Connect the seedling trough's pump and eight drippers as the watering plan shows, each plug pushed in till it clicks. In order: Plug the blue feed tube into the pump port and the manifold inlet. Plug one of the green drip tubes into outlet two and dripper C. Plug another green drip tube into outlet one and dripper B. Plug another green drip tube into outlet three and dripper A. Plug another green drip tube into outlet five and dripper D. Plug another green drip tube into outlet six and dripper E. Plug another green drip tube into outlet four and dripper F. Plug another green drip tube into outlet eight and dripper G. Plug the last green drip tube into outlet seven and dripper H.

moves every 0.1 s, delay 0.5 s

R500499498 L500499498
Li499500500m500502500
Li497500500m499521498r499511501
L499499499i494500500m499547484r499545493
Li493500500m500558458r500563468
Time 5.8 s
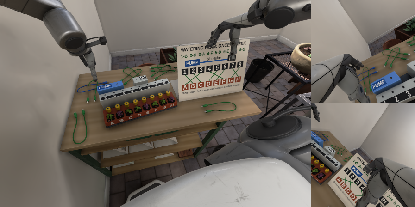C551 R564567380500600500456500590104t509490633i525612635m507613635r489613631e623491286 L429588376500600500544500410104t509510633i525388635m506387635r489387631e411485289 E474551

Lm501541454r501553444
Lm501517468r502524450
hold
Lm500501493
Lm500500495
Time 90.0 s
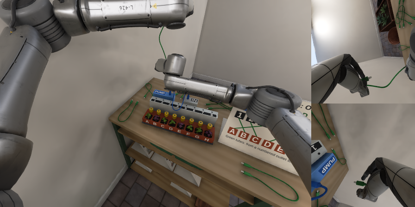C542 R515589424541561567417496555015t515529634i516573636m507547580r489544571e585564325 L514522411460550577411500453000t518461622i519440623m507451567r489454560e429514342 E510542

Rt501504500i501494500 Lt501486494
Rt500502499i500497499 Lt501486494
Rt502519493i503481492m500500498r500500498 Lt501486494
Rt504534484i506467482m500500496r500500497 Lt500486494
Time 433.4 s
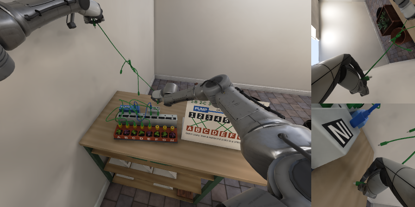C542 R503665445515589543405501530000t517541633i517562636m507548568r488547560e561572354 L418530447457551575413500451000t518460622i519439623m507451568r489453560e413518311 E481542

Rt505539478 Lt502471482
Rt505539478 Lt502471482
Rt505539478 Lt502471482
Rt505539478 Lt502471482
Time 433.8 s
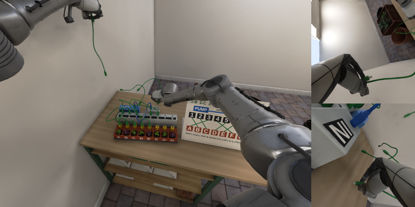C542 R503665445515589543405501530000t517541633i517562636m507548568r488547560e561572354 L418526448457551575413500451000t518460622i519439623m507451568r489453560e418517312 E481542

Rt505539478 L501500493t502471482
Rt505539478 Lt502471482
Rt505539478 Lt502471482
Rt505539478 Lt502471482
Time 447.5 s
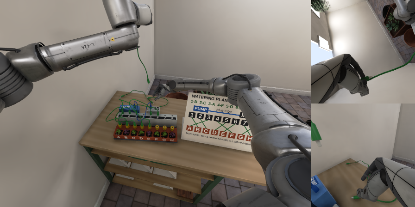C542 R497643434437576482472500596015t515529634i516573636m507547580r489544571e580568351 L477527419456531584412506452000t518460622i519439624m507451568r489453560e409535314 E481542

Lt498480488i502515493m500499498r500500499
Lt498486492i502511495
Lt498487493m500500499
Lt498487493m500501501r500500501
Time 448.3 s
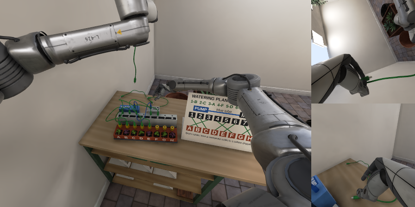C542 R497643434437576482472500596015t515529634i516573636m507547580r489544571e580568351 L481525412450536579416503445000t518461622i519439624m507450566r489453559e413529314 E481542

Lt498486494
L499499498t498486494
Lt498486494
Lt498486494
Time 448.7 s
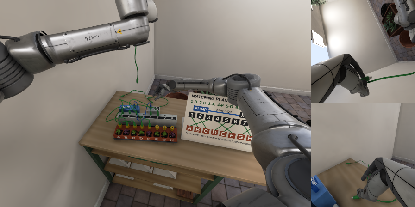C542 R497643434437576482472500596015t515529634i516573636m507547580r489544571e580568351 L481525413450536579416503445000t518461621i519439624m507451567r489453560e413528314 E481542

Lt498486494
Lt498486494
Lt498486494
Lt498486494
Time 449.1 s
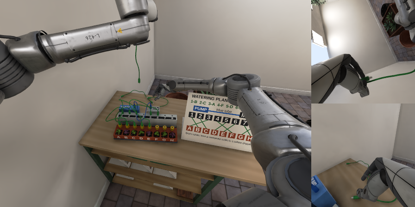C542 R497643434437576482472500596015t515529634i516573636m507547580r489544571e580568351 L480525413450536579416503445000t518461621i519439624m507451567r489453560e414528314 E481542

Lt498486494
Lt498486494
Lt498486494
Lt498486494
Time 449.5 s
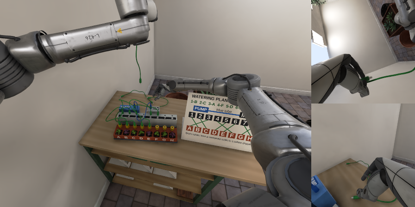C542 R497643434437576482472500596015t515529634i516573636m507547580r489544571e580568351 L480525413450536579416503445000t518461621i519439624m507451567r489453560e414528314 E481542

Lt498486494
Lt498486494
Lt498486494
Lt498486494
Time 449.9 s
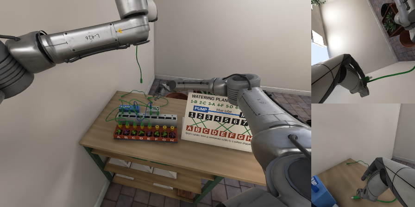C542 R497643434437576482472500596015t515529634i516573636m507547580r489544571e580568351 L480525413450536579416503445000t518461621i519439624m507451567r489453560e414528314 E481542

Lt498486494
Lt498486494
Lt498486494
Lt498486494
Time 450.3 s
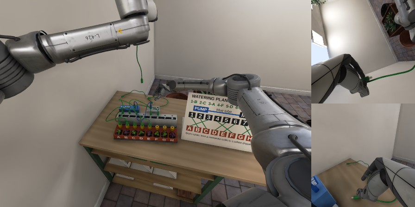C542 R497643434437576482472500596015t515529634i516573636m507547580r489544571e580568351 L480525413450536579416503445000t518461621i519439624m507451567r489453560e414528314 E481542

Lt498486494
Lt498486494
Lt498486494
Lt499486494
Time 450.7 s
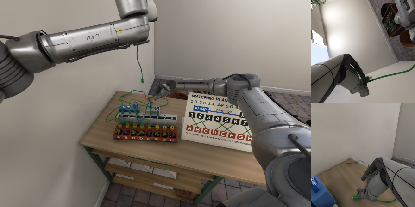C542 R497643434437576482472500596015t515529634i516573636m507547580r489544571e580568351 L480525413450536579416503445000t518461621i519439624m507451567r489453560e414528314 E481542

Lt499486494
Lt499486494
R499497497 Lt499486494
R500490496502498497500t500499500i500501499 Lt499486494
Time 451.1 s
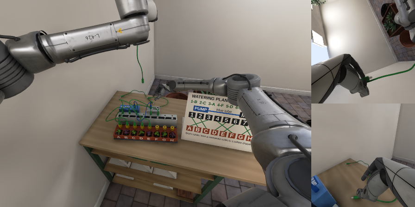C542 R497643434437576482472500596015t515529634i516573636m507547580r489544571e580568351 L480525413450536579416503445000t518461621i519439624m507451567r489453560e414528314 E481542

R501480494505494495500 Lt499486494
R502468491508490493500i500501500 Lt498486494i502510495
R503460488510488491500 Lt498486494
R502455486511488491500 Lt498486494
R501454484511487491500 Lt498486494
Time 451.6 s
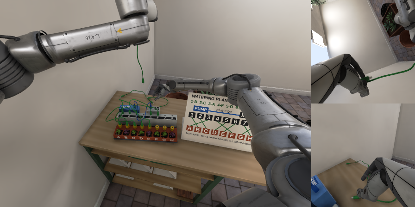C542 R497643434437576482472500596015t515529634i516573636m507547580r489544571e580568351 L480525413450536579416503445000t518461621i519439624m507451567r489453560e414528314 E481542

R499457481511487492500 Lt498486494
R496460479511487492500e510473495 Lt498486494
R494466477511487492500e508476495 Lt498486494
R492469476511486493500e506481496 Lt498486494
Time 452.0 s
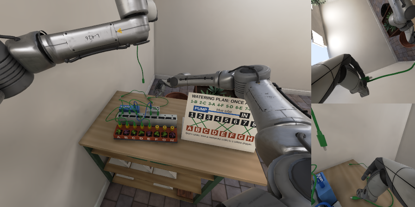C542 R499633431447583483460494592016t515528634i516574635m507547580r489544571e584558351 L480525413450536579416503445000t518461621i520439624m507451567r489453560e414528314 E481542

R491474475511486493500 Lt498486494
R490477476512486493500 Lt498486494
R489482476512487493500 Lt499486494
R489485477512487494500 Lt499486494
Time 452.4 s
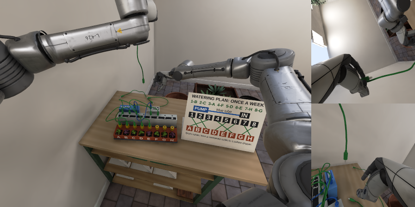C542 R499616425460591489444485581016t515528634i516574636m507547580r489544571e591544349 L480525413450536579416503445000t518461621i520439624m507451567r489453560e414528314 E481542

R488489479512488494500 Lt499486494
R488490481513488494500 Lt499486494
R488491482513488493500 Lt499487494
R488492483513488493500 Lt499487494
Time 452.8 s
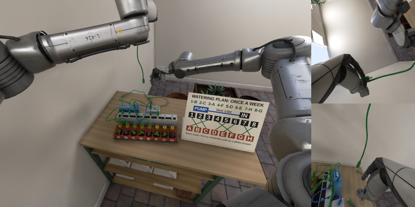C542 R497605417471596498427479566016t515528634i516574636m507547580r489544571e594536347 L480525413450536579416503445000t518461621i520439624m507451567r489453560e414528314 E481542

R488493485513489493500 Lt499487494
R488494486514489493500 Lt499486494
R489495488514490493500 Lt499486494
R489495490515490493500 Lt499487494
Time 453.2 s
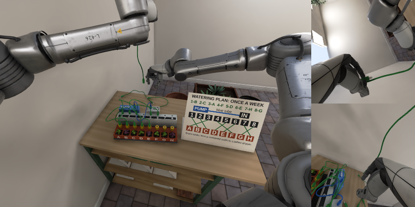C542 R493600410479597512415476548016t515528634i516574636m507547580r489544571e596534345 L480525413450536579416503445000t518461621i520439624m507451567r489453560e414528314 E481542

R490495492515490493500 Lt499487494
R490494493515491493500 Lt499487494
R490494494515491493500 Lt499487494
R490493495515491493500 Lt499487495
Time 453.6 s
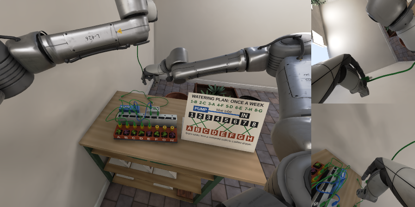C542 R489598405486595528407478529016t515528634i516574636m507547580r489544571e596534345 L480525413450536579416503445000t518461621i520439624m507451567r489453560e414528314 E481542

R491493497515492493500 Lt499487495
R492492499516492493500 Lt499487495
R493494503515493494500 Lt499487494
R495495508513494495500 Lt499487494
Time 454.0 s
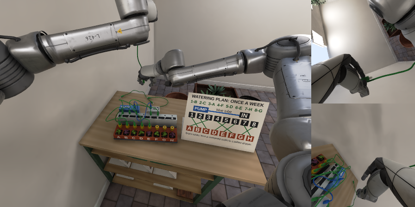C542 R485595403491588546402484511016t515528634i516574636m507547580r489544571e595535346 L480525413450536579416503445000t518461621i520439624m507451567r489453560e414528314 E481542

R497496508509497497500 Lt499487494
Lt499487494
Lt499487495
Lt499487495
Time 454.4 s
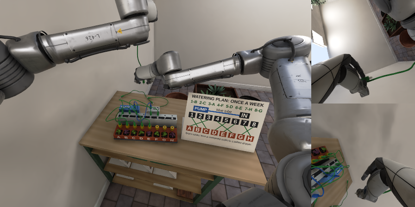C542 R482592403492577563400493497016t515528634i516574636m507547580r489544571e593536348 L480525413450536579416503445000t518461621i520439624m507451567r489453560e414528314 E481542

Lt499487495
Lt499487494
R499500499 Lt499487494
R500500500 Lt499487494
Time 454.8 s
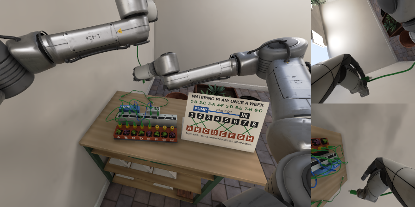C542 R480591406492568573400498491016t515528634i516574636m507547580r489544571e591537348 L480525413450536579416503445000t518461621i520439624m507451567r489453560e414528314 E481542

R500500499 Lt499487495
Lt499487495
R499499498 Lt499487495
Lt500487494
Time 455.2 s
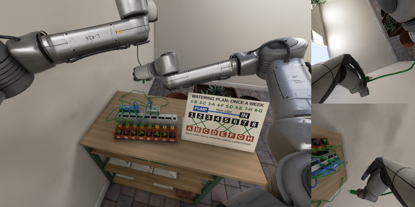C542 R480591406492568573400498491016t515528634i516574636m507547580r489544571e591538348 L480525413450536579416503445000t518461621i520439624m507451567r489453560e414528314 E481542

R499501500e495498502 Lt500487494
R500508505500499499500 Lt500487494
R500513510 Lt500487495
R500517513500500499500 Lt500487495
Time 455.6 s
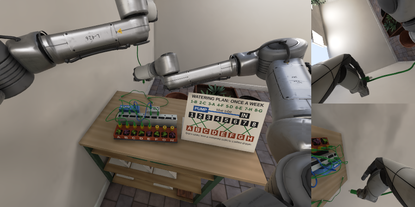C542 R480591406492568573400498491016t515528634i516574636m507547580r489544571e591538348 L480525413450536579416503445000t518461622i520439624m507451567r489453560e414528314 E481542

R499515516501500499500 Lt500487495
R499511518 Lt500487494
R498505518501500499500 Lt500487494
R498501514 Lt500487494
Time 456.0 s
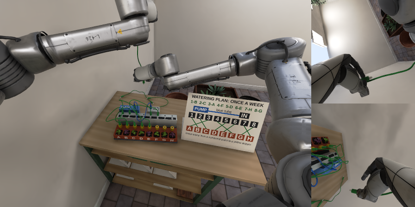C542 R481594408492569572400499490016t515528634i516574636m507547580r489544571e591538349 L480525413450536579416503445000t518461621i520439624m507451567r489453560e414529315 E481542

R498499509 Lt500487495
Lt500487495
Lt500487495
Lt500487494
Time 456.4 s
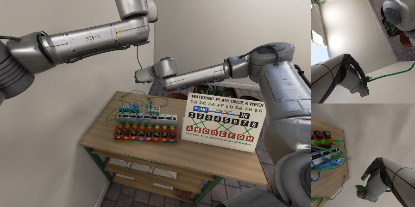C542 R480600416493568573400500490016t515528634i516574636m507547580r489544571e588541350 L480525413450536579416503445000t518461622i520439624m507451567r489453560e414529314 E481542

Lt500487494
Rt501502500i500497500 Lt500487494
Rt501505500i500494500 Lt500487495i501511495
R500500498 Lt500487495
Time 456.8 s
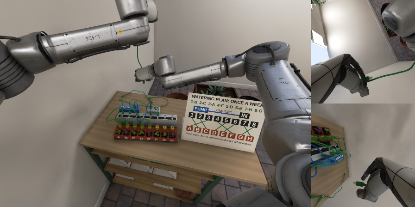C542 R480600419493568573400501490016t515528634i516574636m507547580r489544571e585541351 L480525413450536579416503445000t518461622i520439624m507451567r489453560e414529314 E481542

Rt500504500i500494500 Lt500487495
Rt500503500i500494500 Lt500487494
Rt501503500i501494500 Lt500487494
Rt501504500i501494500 Lt500487494
Rt501504500i501494500 Lt500487494
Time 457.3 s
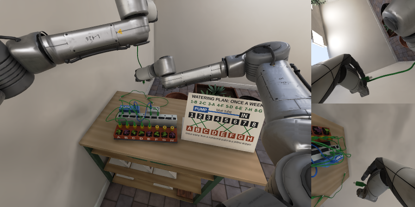C542 R480600419493568573400501490013t515530634i517571636m507547580r489544571e585541351 L480525413450536579416503445000t518461622i520439624m507451567r489453560e414529314 E481542

Rt500502500i500496499 Lt500487494
Rt502518493i504480491m500500498r500500498 Lt500487494
Rt504534484i507467481m500500496r500500497 Lt500487495
Rt506542477i508461474r500500497 Lt500487495
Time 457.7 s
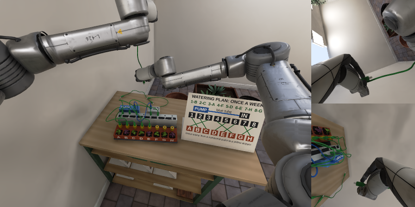C542 R480600419493568573400501490005t516534634i517564636m507547580r489544571e586542351 L480525413450536579416503445000t518461622i519439624m507451567r489453560e414529314 E481542

Rt506541478i506462475m500500497r500500497 Lt500487494
Rt506541478i508461476m500500497r500500497 Lt500487494
Rt505537482i508465480m500500497r500500497 Lt500487494
Rt503529487i505471485m500500497r500500497 Lt500487494
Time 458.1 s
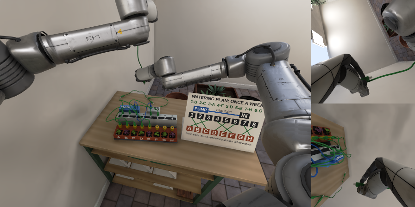C542 R480600419493568573400501490002t516536634i519560636m507547580r489544571e586542351 L480525413450536579416503445000t518461622i519439624m507451567r489453560e414529314 E481542

Rt502521492i504478490m500500497r500501497 Lt500487494
Rt502519494i504480492m500500497r500501497 Lt500487494
Rt502519494m500500497r500501497 Lt500487494
Rt502519493m500500497 Lt500487495
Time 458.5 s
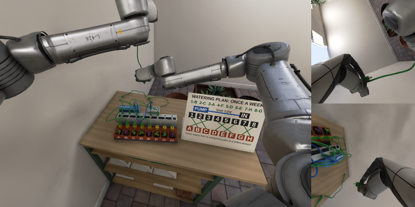C542 R480600419493568573400501490000t517538633i518559635m507547575r489544567e586542351 L480525413450536579416503445000t518461622i519439624m507451567r489453560e414529314 E481542

Rt502520493m500501498r500501498 Lt500487494
Rt502520493i490485493m500501498 Lt500487494
Rt502520493m500501499r500501499 Lt500487494
Rt502520493i493481492 Lt500487494
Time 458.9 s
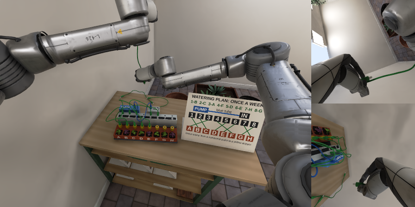C542 R480600419493568573400501490000t516537634i523559636m507547571r489545563e586542351 L480525413450536579416503445000t518461622i519439624m507451567r489453560e414529314 E481542

Rt502521493i501478491 Lt500487494
Rt502521492 Lt500487494
Rt502521492i501478490 Lt500487494
Rt502521492 Lt500487494
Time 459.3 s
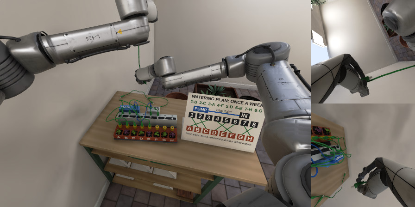C542 R480600419493568573400501490000t516538634i528557636m507548568r489546560e586542351 L480525413450536579416503445000t518461622i519439624m507451567r489453560e414529314 E481542

Rt502521492 Lt500487494
Rt502521492 Lt500487494
Rt502521492 Lt500487494
Rt501513496i499486494 Lt500487494
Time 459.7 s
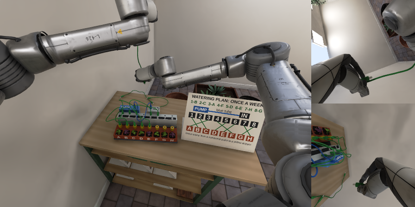C542 R480600419493568573400501490001t516537634i518559636m507549568r489546560e586542351 L480525413450536579416503445000t518461622i519439624m507451567r489453560e414529314 E481542

Rt500502499i499498499 Lt500487494
Rt500499500i500501500 Lt500487494
Lt500487494
Ri501500500 Lt500487494i502511494
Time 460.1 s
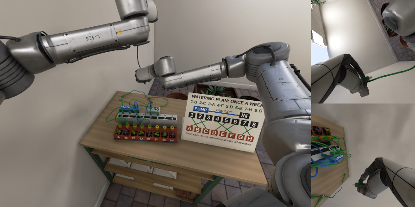C542 R480600419493568573400501490000t516537634i522559636m507549568r489546560e586542351 L480525413450536579416503445000t518461622i519439624m507451567r489453560e414529314 E481542

Rt500499500i501500500 Lt500487494
Rt499496500i500504500 Lt500487495
Rt499493500i498510499m500499505r500498504 Lt500487495
Rt499495500i497509499m500498508r500497507 Lt500487495
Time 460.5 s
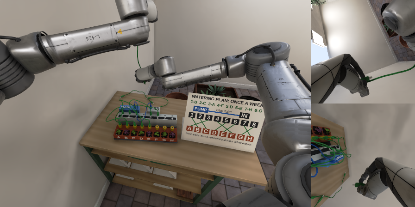C542 R480600419493568573400501490003t516535634i521561636m507549568r489546560e586542351 L480525413450536579416503445000t518461622i519439624m507451567r489453560e414529314 E481542

Rt500499500i497505500m500499509r500497507 Lt500487494
Rt500502500i497501500m500500507r500499506 Lt500487494
Rt500503500i497499500r500500504 Lt500487494
Rm500500503r500501503 Lt500487494
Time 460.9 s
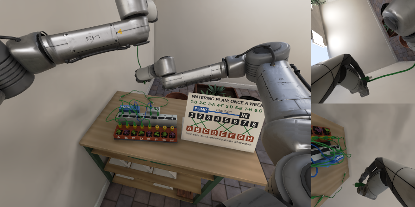C542 R480600419493568573400501490006t516534634i522562636m507549568r489546560e586542351 L480525413450536579416503445000t518461622i519439623m507451567r489453560e414529314 E481542

Lt500487494
Rr500500501 Lt500487494
Lt500487494i502510495
Lt500487494
